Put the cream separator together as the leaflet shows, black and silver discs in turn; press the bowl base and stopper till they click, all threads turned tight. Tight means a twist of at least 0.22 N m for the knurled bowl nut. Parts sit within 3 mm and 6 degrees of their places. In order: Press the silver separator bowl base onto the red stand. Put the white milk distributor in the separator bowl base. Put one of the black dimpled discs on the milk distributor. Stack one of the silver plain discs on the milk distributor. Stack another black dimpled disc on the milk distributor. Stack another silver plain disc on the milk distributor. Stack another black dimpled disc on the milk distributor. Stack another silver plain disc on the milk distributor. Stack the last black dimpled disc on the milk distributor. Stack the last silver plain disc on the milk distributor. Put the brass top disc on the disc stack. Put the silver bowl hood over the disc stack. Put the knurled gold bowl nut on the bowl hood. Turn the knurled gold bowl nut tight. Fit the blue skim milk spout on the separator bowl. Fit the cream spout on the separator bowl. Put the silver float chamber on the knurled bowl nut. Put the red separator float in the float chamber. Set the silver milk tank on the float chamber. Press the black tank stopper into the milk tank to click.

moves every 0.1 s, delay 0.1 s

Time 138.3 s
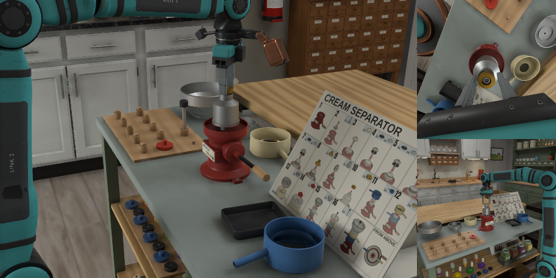C523 R513607579498600501527500596046

R499499499502432499500
R499498499502432499500
R499499499502432499500
R500499499502432499500
R499499499502432499500
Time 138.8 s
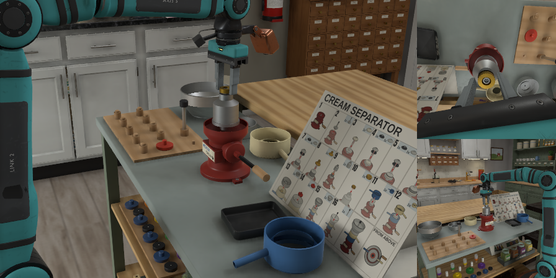C523 R513607579498600501431498573046

R499499499502432500500
R499498499502433500500
R500499499502433500500
R500499499502433499500
R499499499501432499500
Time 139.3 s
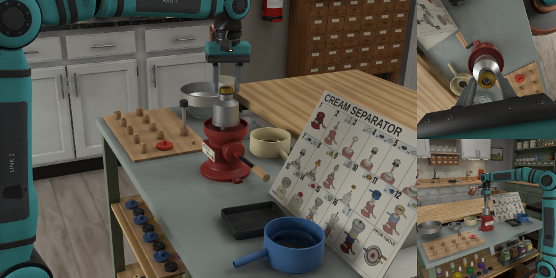C523 R513607579498600501402498479046

R499498499501432499500
R499498499501432500500
R500499499501432500500
R500499499501433500500
R499499499501438500500
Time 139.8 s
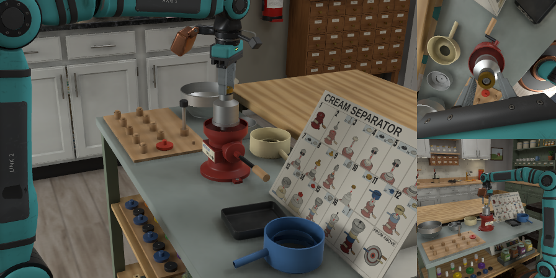C523 R513607579498600501468500405046

R499499499501445500500
R499499499501458500500
R499499499501471499460
R499498499500485499460
R499498499500494500460
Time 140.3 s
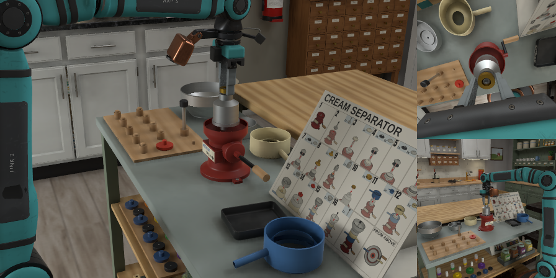C523 R513607579498600501536502407034

hold
R499498499500502500500
R499498499500513500500
R499498499499528500500
R499498499499546501500
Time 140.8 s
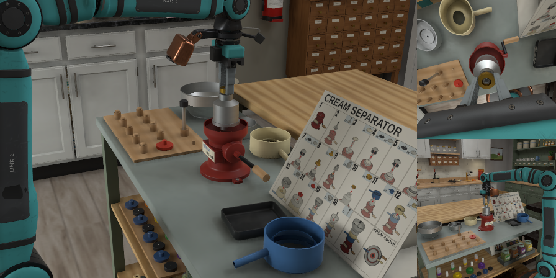C523 R513607579498600501532502405034

R499498499499558501500
R500499499499565500500
R500499499499567500500
R500499499499568500500
R499498499499568501500
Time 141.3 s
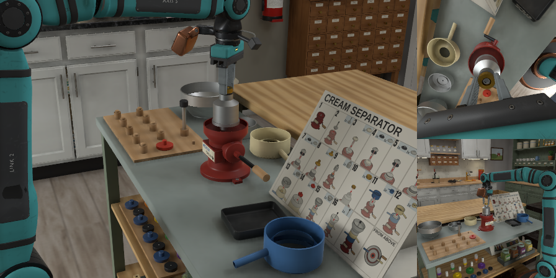C523 R513607579498600501446500416033

R499498499498568501500
R499498499498567501500
R500498499498567501500
R500499499498568501500
R500499499498568501500
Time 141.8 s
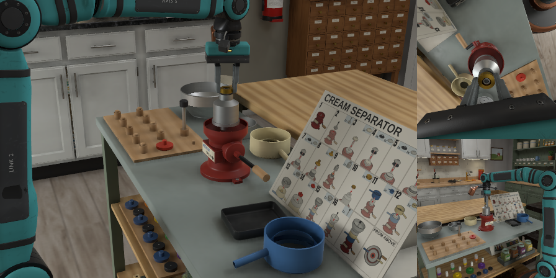C523 R513607579498600501400498503033

R500499499498568501500
R500499499499568501500
R500499499499568501500
R500499499499568501500
R500499499499568501500
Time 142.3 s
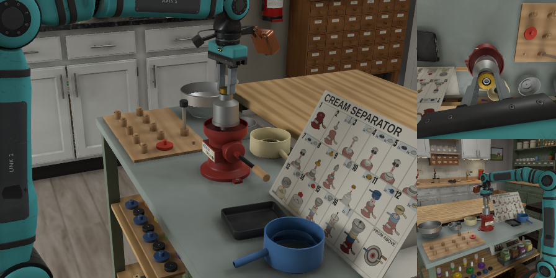C523 R513607579498600501443498582033

R500499499499568501500
R500499499498568501500
R500499499498567501500
R500499499498567501500
R500499499498568501500
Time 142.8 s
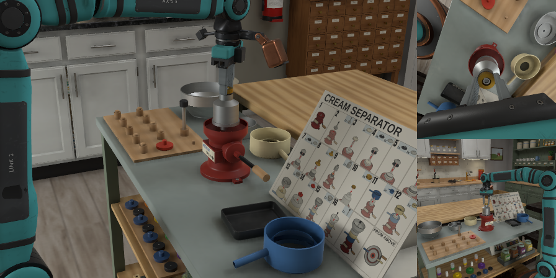C523 R513607579498600502550499587033

R500498499498568501500
R500498499497568502500
R500498499497568502500
R500498499498568502500
R500498499498563502500
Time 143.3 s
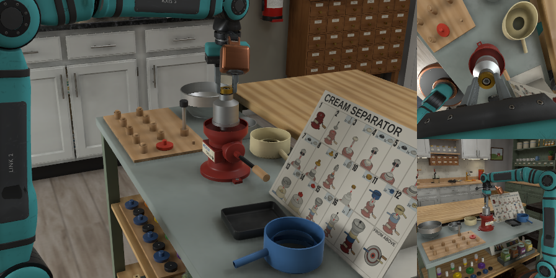C523 R513607579499600501600501502033

R500498499499557502500
R500498499499545502500
R500498499500532502500
R500498499500518501500
hold
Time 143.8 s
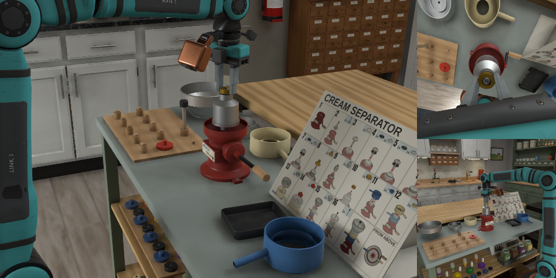C523 R513607579499600500576501435033

hold
hold
R500498499501500501513
hold
hold
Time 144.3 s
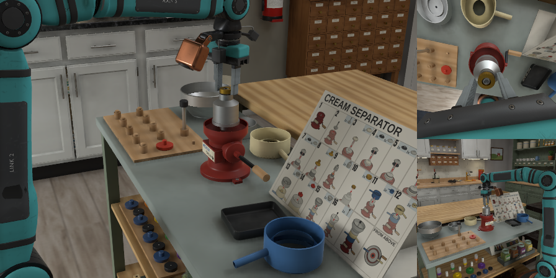C523 R513607579498600501573502432046

R499499499500489500500
R498499499500475500500
R499499499501457499500
R499499499501444499500
R499499499502436499500
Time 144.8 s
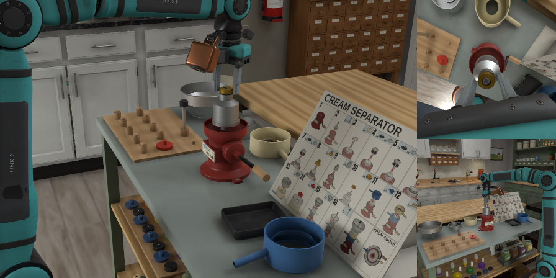C523 R513607579498600501591502459046

R499499499501433499500
R499499499502432499500
R499498499501432499500
R499498499502432499500
R499498499502432499500
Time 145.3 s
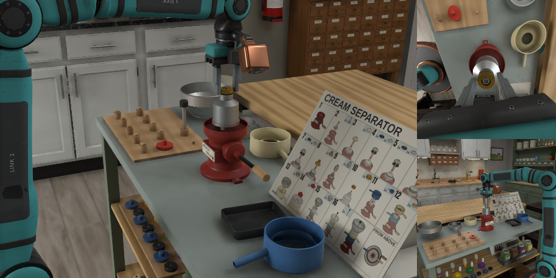C523 R513607579497600501583502556046

R499499499502432499500
R499499498502432499500
R499499499502432499500
R499499499502432499500
R499498499502433499500
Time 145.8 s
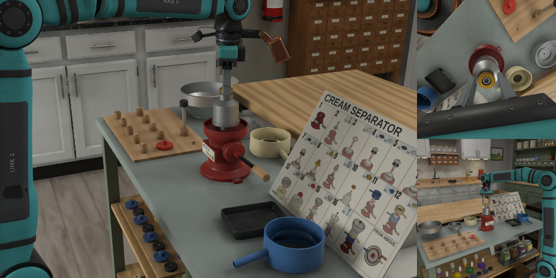C523 R513607579497600501494499600046

R499498499502433499500
R500498498502433499500
R500499499502432499500
R500499499502432499500
R499499499502432500500
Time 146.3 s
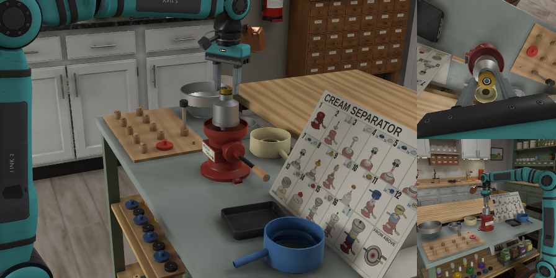C523 R513607579498600501412498547046

R499499499502432500500
R499499499502432500500
R500499499502432500500
R499498499501433499500
R500499499501433499500
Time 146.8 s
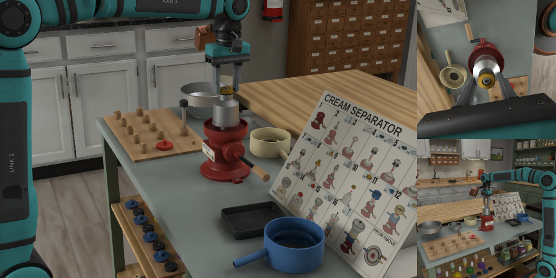C523 R513607579498600501415499448046

R499499499501433499500
R499499499501432500500
R499499499501435500500
R499498499501441500500
R500499499501453500500
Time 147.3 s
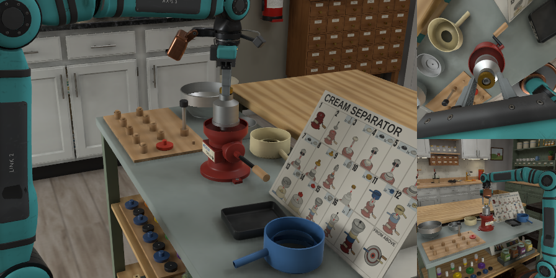C523 R513607579498600501499501400046

R499499499500466500500
R499499499500479500460
R499498499500490500460
R499498499500497500462
hold
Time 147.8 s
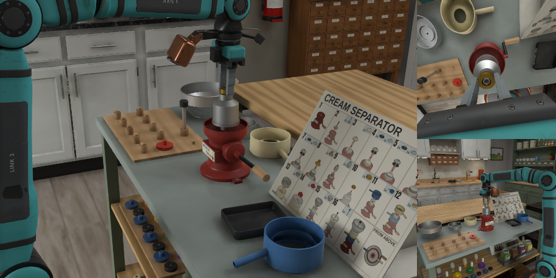C523 R513607579497600501540502408034

R500498499500508500500
R500498499500522500500
R500498499499540500500
R499498499499554500500
R499498499499563500500
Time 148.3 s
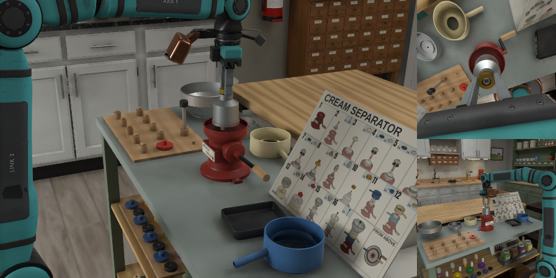C523 R513607579497600501511501401034

R499498499499567500500
R499498499499568500500
R500498499499568501500
R500498499499568501500
R500498499499568501500
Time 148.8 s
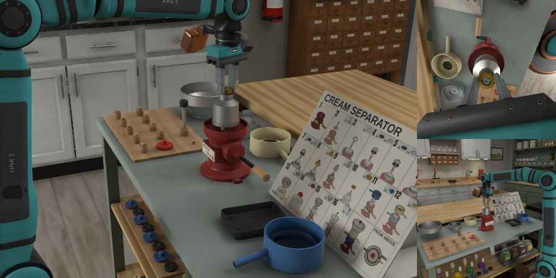C523 R513607579498600501422499438034

R500498499498568501500
R500498499498568501500
R500498499498568501500
R500498499498568501500
R500498499498567501500
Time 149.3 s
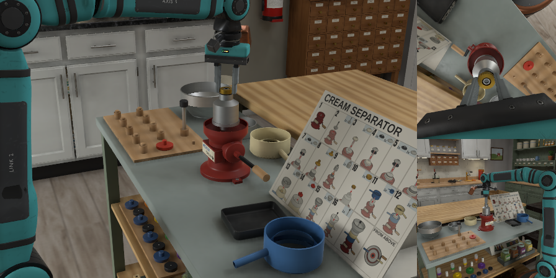C523 R513608579498600501407498536034

R500498499498567501500
R500499499499568501500
R500499499499568501500
R500499499499568501500
R500499499498568501500
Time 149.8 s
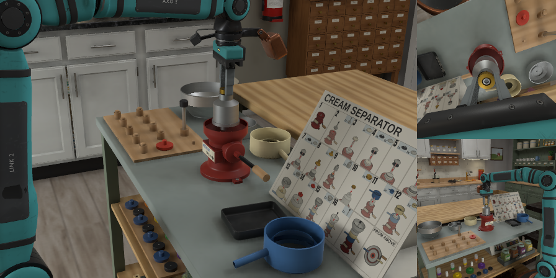C523 R513608579498600501482498598033

R500499499498568501500
R500498499498568500500
R500498499498568501500
R500498499497568501500
R500498499497568502500
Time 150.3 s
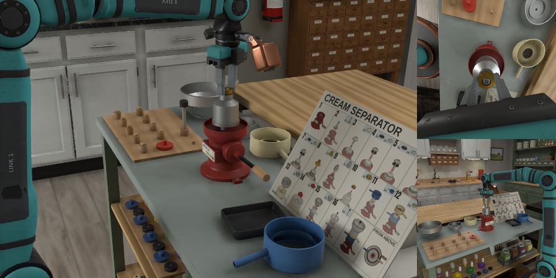C523 R513608579498600502575500566033

R500498499497567502500
R500498499498567502500
R500498499498565502500
R500498499499560502500
R500498499499551502500
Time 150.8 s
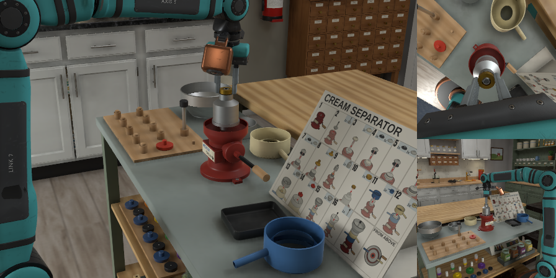C523 R513608579499600501596501471033

R500498499499537502500
R500498499500524502500
hold
hold
hold
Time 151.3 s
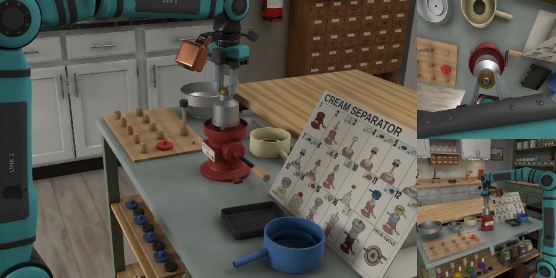C523 R513608579498600500573501432033

R500498499501500501513
hold
hold
hold
R499499499500499500500
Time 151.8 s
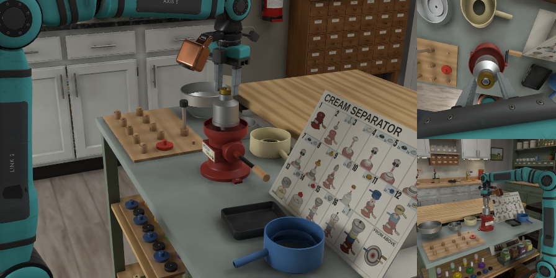C523 R513608579498600501573502432046

R499499499500488500500
R499499499500473499500
R499499499501455499500
R499499499502443499500
R499499499502436499500
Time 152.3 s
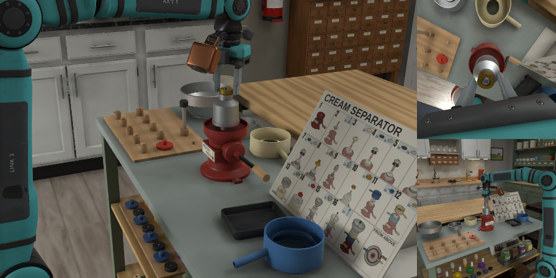C523 R513608579498600501592502461046

R499499499501433499500
R499498499501432499500
R499498499501432499500
R499498499502432499500
R499499499502432499500
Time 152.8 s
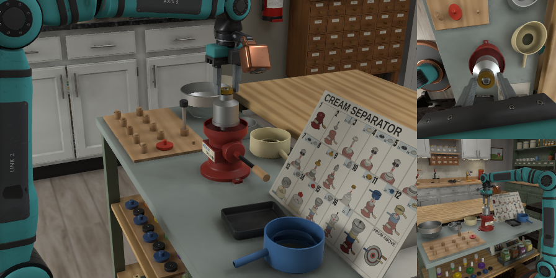C523 R513608579497600501582502558046

R499499499502432499500
R499499499502432499500
R499499499502433499500
R499498499502433499500
R499498499502433499500
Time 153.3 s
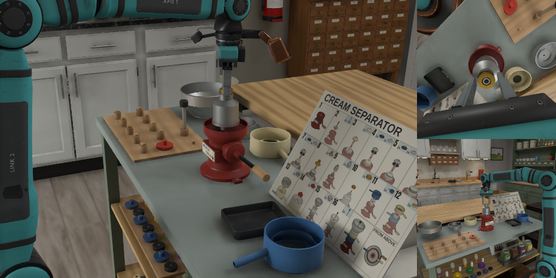C523 R513608579497600501493499600046

R499498499502432499500
R499499499502432499500
R500499499502432499500
R500499499502432500500
R500499499502432500500
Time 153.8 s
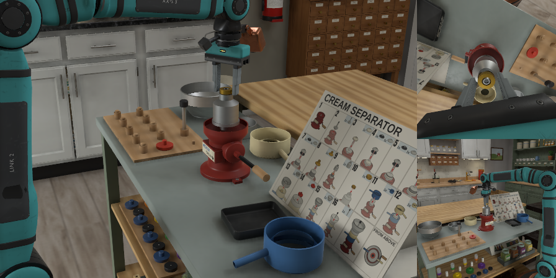C523 R513608579498600501411498545046

R499499499502432500500
R499499499502433499500
R499498499502433499500
R500499499501433500500
R500499499501432500500
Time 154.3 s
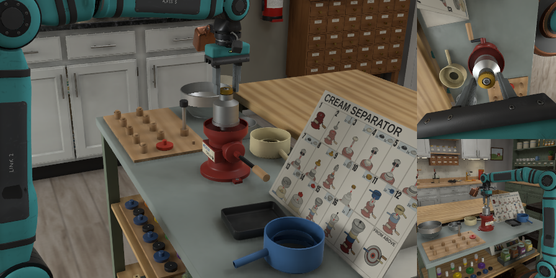C523 R513608579499600501415499447046

R500499499501432500500
R499498499501432499500
R499498499501436499500
R499499499501442499500
R499499499501454500500
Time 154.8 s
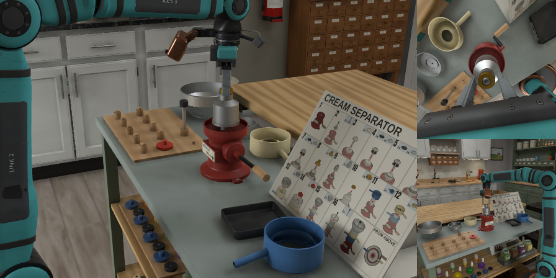C523 R513608579498600501500501400046

R499499499500467500460
R499499499500481500460
R499499499500491500464
hold
R499499499500500500500
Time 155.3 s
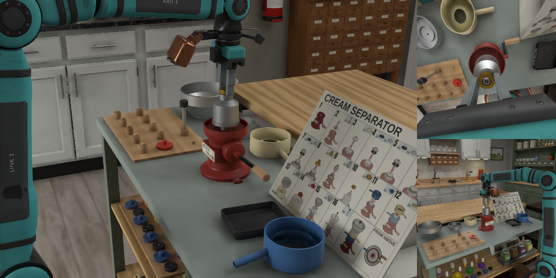C523 R513608579498600501539502408034

R499499499500509500500
R499499499499523500500
R499499499499541500500
R499499499499555501500
R499499499499563501500
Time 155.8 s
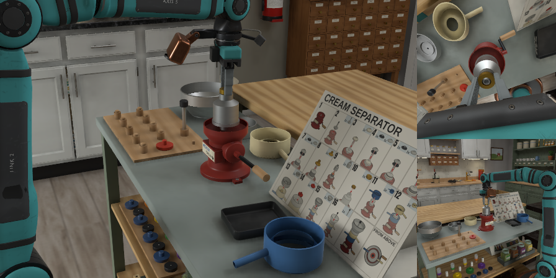C523 R513608579498600501509501400033

R499499499499566501500
R499499499499566501500
R499499499498567501500
R499499499498567501500
R499499499498567501500
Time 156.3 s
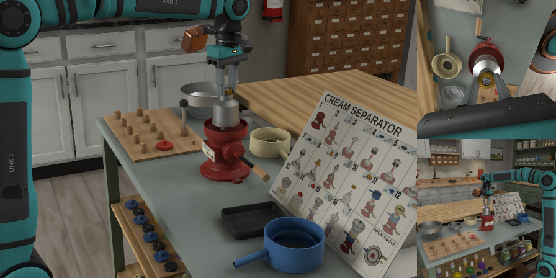C523 R513608579498600502421499438033

R499499499498567501500
R500499499498567501500
R500499499498567501500
R500499499498567501500
R500499499499566501500
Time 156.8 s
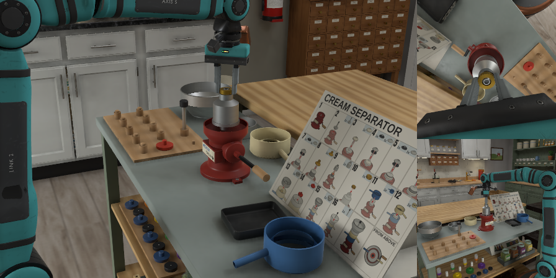C523 R513608579498600501406498534033

R500499499499561501500
R500499499499553501500
R500499499499541501500
R499499499500529501500
R499499499500516500500
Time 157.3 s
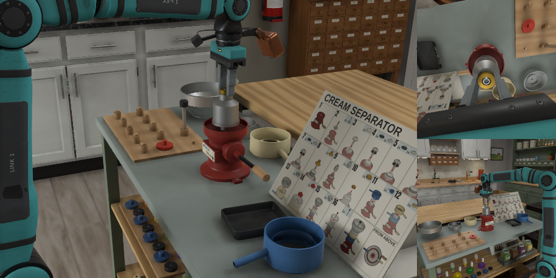C523 R513608579498600501459499591035

hold
hold
hold
R499498499500501500518
hold
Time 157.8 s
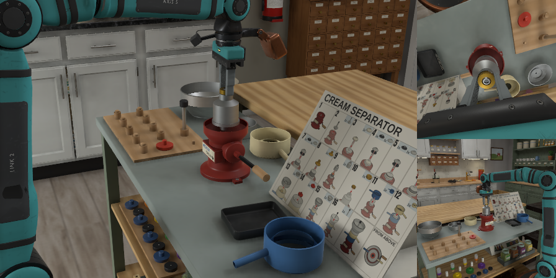C523 R513608579498600501468499595035

hold
hold
R500497498
R500488497
R500477493500499500466
R502473478500497500500
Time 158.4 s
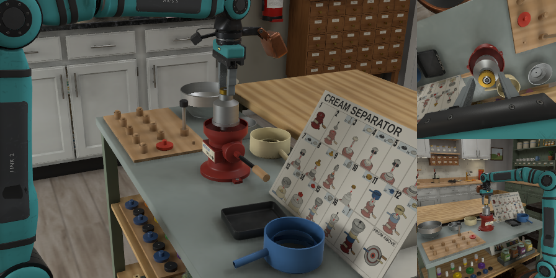C523 R513606579498600501469499595052

R506477460500493500500
R509489444501488500500
R510500437501484499500
R510509435500482499500
R510514435500481499500
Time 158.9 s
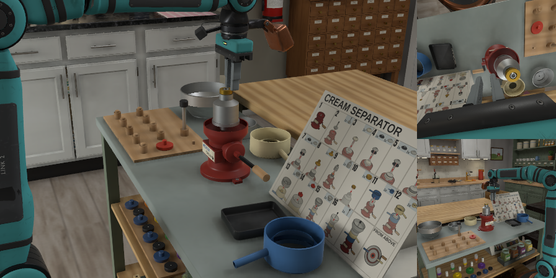C523 R516600560498600502455498589018

R510517435499481499500
R510519435500480499500
R510521436499480499500
R510523437499480499500
R510525439499481499500
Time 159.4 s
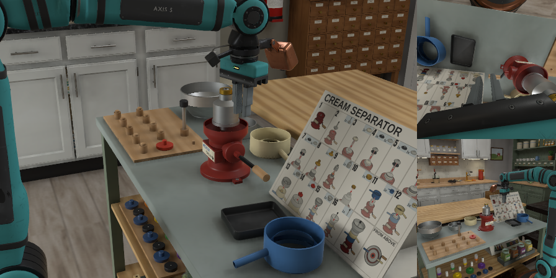C523 R521609532499600501431498572018

R510526439499481499500
R510527439499481499500
R509528439499481499500
R509530441499481500500
R509532442499481500500
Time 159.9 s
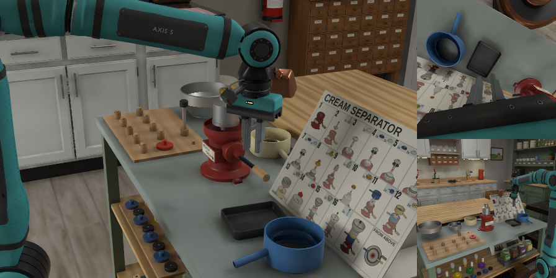C523 R525620506500600501413499549018

R509534443499481500500
R509535444499483499500
R508536450500487499500
R507535458499491499500
R504531473
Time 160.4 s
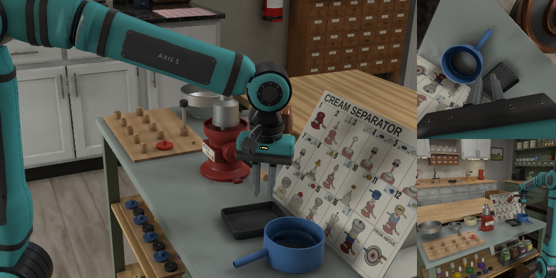C523 R528636482500600501403500526018

R502524486499498500500
R500514496
R500506500
R499500501
hold
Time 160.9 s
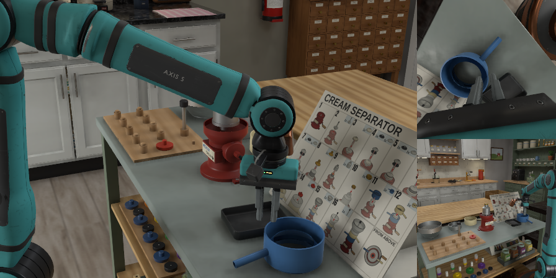C523 R529644477500600500403500523018

hold
hold
hold
R499499501
hold
R499499502
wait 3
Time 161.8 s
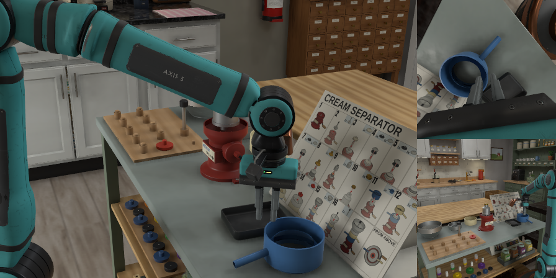C523 R529644477500600500403500523018

R499506500
R499513501
R499521501
R499523501
R499521500
R499515500
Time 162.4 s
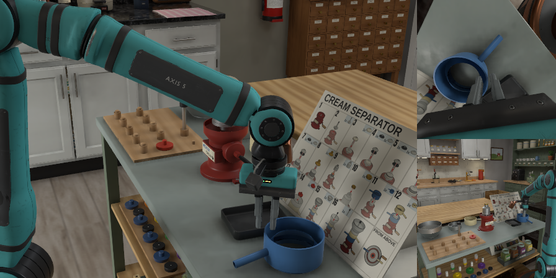C523 R529650477500600500403500523018

R498508500
hold
hold
R500499501500501500482
hold
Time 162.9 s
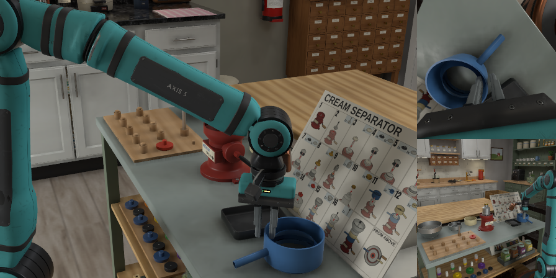C523 R529655477500600500403500523018

hold
R499499500
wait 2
R499487500
R499473501
R498454506500502500500
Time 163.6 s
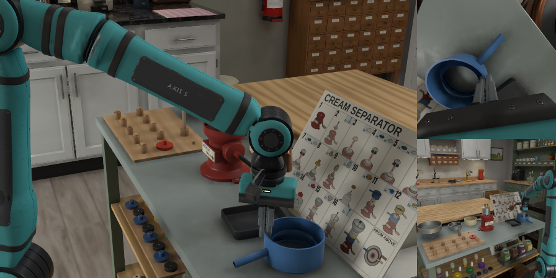C523 R529654477499600500403500524001

R497442512500505499500
R496436522500510499500
R495437530500515500500
R494443539500519500500
R493447544500521500500
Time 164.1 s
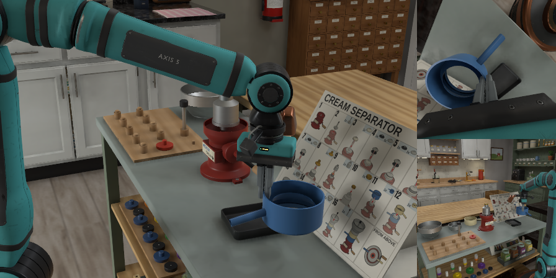C523 R528631483500600500406500533001

R493451549500521500500
R493453551500521500500
R493457554500521500500
R492459556500522499500
R492462558500522499500
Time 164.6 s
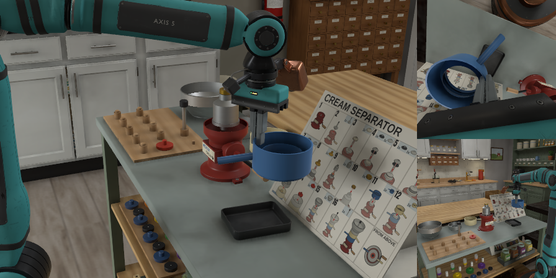C523 R526610504499600500421500562001

R492464559500522499500
R492467560501521500500
R492470562501522500500
R492472563501522500500
R492474564500522500500
